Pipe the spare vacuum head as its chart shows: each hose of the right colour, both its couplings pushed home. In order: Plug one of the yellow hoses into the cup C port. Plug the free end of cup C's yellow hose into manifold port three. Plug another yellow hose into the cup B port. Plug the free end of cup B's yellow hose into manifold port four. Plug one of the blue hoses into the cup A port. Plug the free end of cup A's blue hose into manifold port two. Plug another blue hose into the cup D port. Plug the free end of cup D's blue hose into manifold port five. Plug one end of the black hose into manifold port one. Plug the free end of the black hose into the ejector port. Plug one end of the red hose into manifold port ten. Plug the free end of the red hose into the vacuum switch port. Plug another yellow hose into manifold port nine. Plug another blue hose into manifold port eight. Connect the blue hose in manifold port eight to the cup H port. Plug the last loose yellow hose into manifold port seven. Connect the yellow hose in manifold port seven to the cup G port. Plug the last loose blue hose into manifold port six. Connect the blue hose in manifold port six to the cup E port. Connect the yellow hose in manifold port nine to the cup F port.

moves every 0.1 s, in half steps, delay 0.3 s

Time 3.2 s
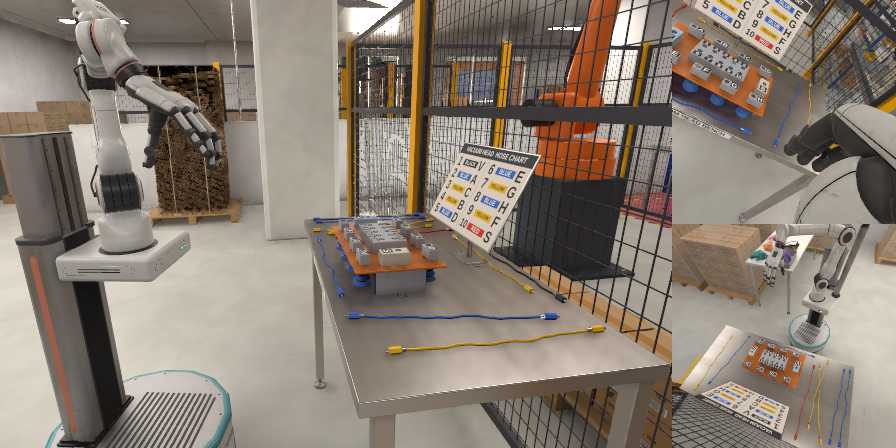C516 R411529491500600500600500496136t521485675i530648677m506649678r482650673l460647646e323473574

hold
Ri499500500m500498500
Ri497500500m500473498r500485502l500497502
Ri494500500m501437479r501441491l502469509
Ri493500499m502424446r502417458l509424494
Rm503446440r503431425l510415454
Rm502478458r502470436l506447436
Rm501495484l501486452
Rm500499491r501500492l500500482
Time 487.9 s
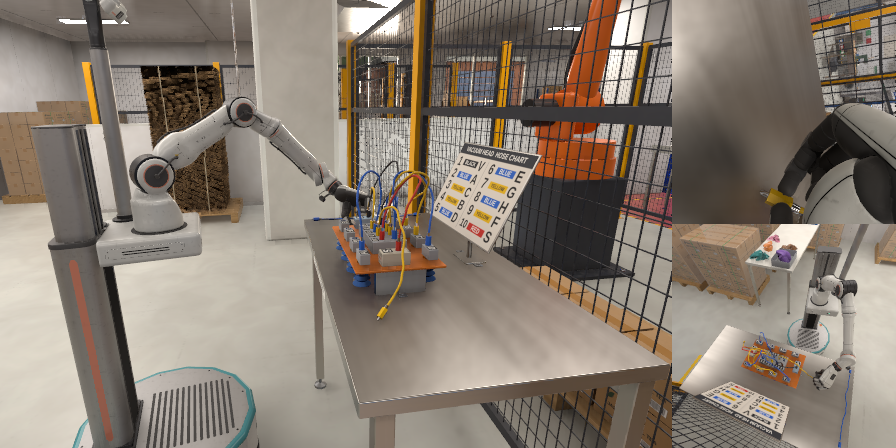C516 R525617632516576437597500524000t524549654i527578656m509562592r486559582l469558574e417502612

R495478503501494498500m500500498r500501498l500501499
R494470500500488494500t505522489
R490454497501480490500
R484442489502470486500
R479434479503464484500
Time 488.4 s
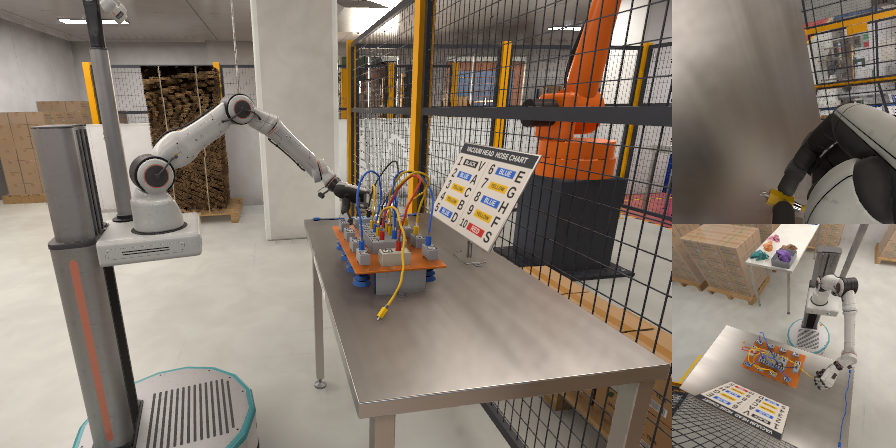C516 R524613633519576437596499527000t523551654i526578657m509564589r486561580l469560573e414497611

R473436469502464486500
R471436463500466487500
R473442457498468491500
R474444455498468491500
R473446450498470493500
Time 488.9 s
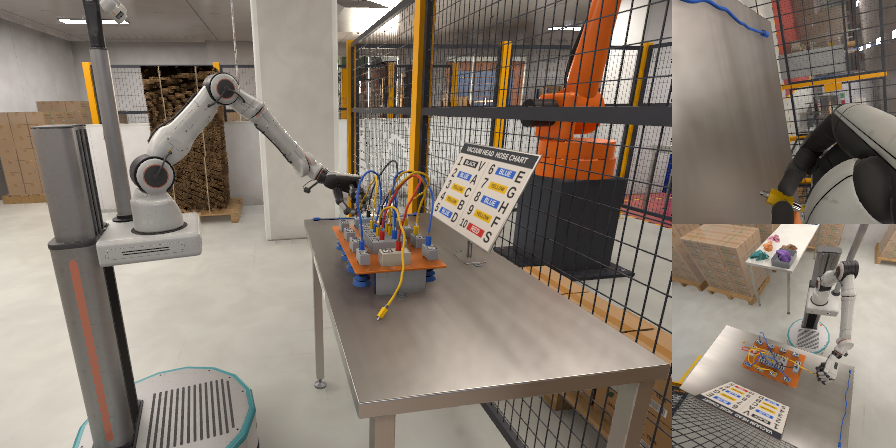C516 R521596629547572448583486554000t524551654i526578657m509564589r486561580l469560573e402478598

R471446448498472493500
R471448448498474493500
R471450448495476494500
R472450446495476494500
R473448444493478494500
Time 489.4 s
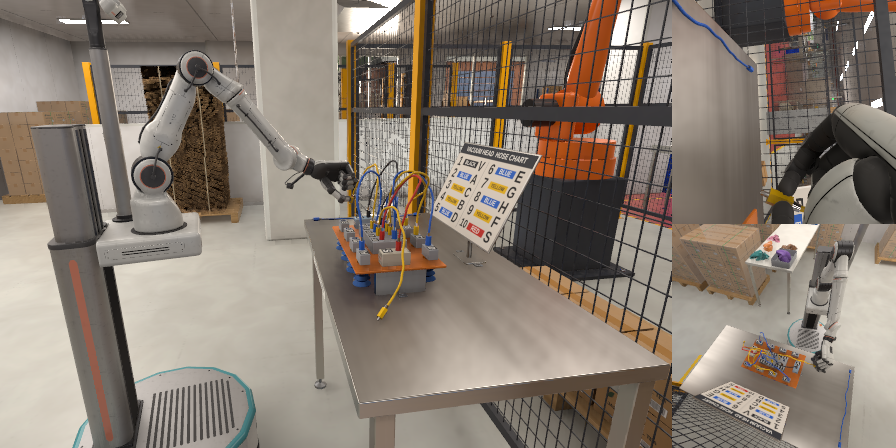C516 R514581619566565463562481576000t524551654i526578657m509564589r486561580l469560573e387466582

R471452444493480496500
R471450444493480496500
R471450442491482495500
R474450440488482497500
R474452438488484499500
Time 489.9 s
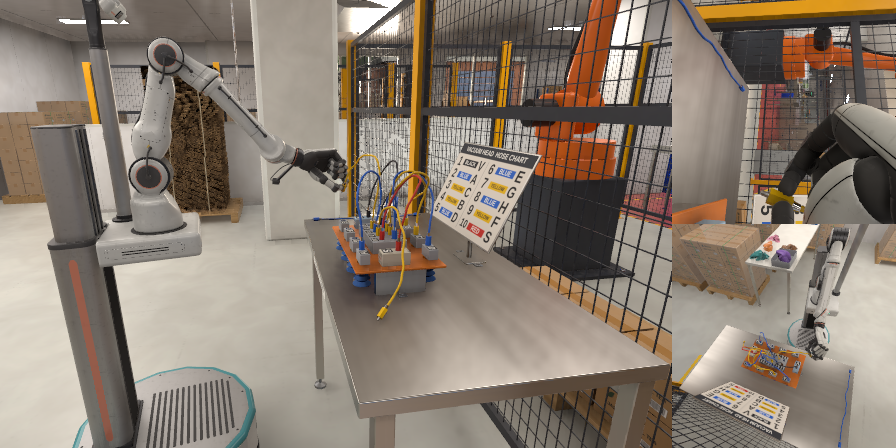C516 R507567606577559476542482589000t524551654i526578657m509564589r486561580l469560573e371460571

R474450432486484498500
R476450426485486500500
R479452421482488503500
R485456410482488505500
R497462395481492507500
